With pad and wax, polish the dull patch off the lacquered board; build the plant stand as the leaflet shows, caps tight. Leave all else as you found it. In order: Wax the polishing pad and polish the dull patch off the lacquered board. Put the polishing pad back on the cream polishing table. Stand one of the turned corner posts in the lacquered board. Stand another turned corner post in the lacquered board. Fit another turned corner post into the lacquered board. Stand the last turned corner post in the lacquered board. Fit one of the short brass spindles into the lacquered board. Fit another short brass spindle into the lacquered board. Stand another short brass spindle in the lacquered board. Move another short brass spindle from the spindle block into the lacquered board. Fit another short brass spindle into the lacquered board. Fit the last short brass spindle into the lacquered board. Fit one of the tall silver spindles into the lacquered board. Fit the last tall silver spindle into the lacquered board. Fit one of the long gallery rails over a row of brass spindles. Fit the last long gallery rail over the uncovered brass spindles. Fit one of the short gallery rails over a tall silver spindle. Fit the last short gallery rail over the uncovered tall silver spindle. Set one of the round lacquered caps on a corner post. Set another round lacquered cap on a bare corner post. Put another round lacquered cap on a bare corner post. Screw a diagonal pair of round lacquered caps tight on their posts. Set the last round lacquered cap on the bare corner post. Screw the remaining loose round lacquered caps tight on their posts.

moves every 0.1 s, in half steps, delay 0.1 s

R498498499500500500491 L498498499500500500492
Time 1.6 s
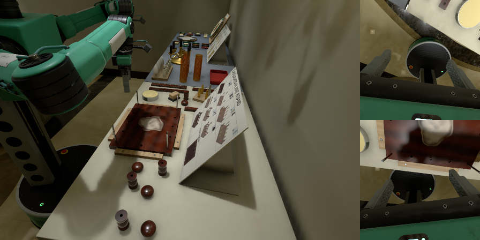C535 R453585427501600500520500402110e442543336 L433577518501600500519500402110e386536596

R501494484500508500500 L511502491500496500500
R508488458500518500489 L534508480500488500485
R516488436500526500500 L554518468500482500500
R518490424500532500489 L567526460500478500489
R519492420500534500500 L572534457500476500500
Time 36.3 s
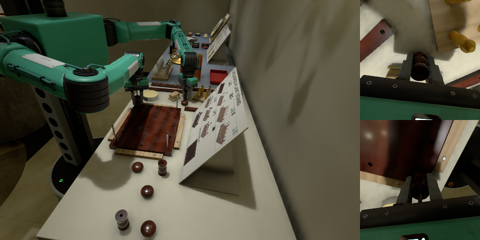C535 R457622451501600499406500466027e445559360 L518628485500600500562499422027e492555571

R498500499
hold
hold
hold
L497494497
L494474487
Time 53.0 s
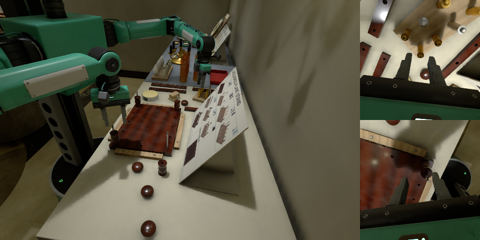C535 R454599380501600499406500465047e389550313 L536609486500600499528499404032e494549567

R584526447
R583532444
R581534443
R579534445
R574534445
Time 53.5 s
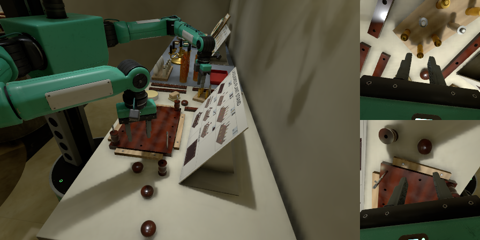C535 R477605366500600500406500465050e398553317 L537609486500600499528499404032e494549568

R569534448
R558530455
R542528464
R524518481
R506506494
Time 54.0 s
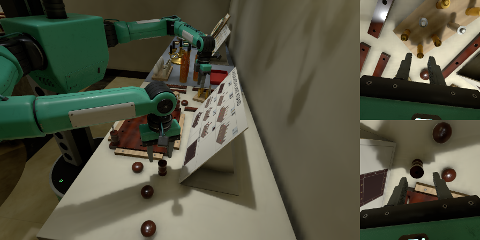C535 R494613353500600500406500466050e406557321 L537609486500600499528499404032e494549568

hold
hold
hold
hold
R497520501
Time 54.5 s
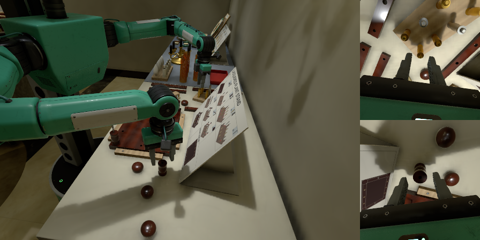C535 R495614352501600500406500465050e407557321 L537609486500600499528499404032e493549568

R497540501e508510503
R497548501e507516505
R499544502
R497534501
R498522499
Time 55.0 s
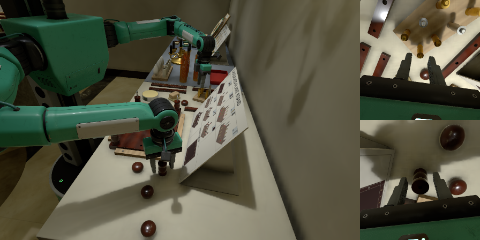C535 R496625352500600500406500465050e407561321 L537609486500600499528499404032e493549568

R498508499
hold
hold
R498498499500500500460
R498498499500500500460
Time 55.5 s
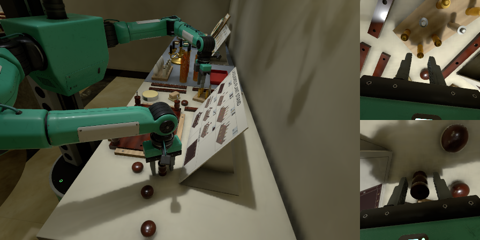C535 R496627352500600500406500466046e407562321 L537609486500600499528499404032e493549568

R499498502500500500465
hold
R497494501
R497470503
R499444508
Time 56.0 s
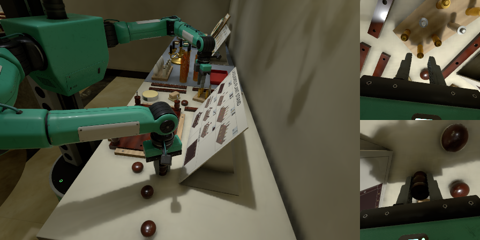C535 R495626352500600500406500466027e407562321 L537609486500600499528499404032e493549568

R502424520
R501416534
R502416549
R503422558
R505432565
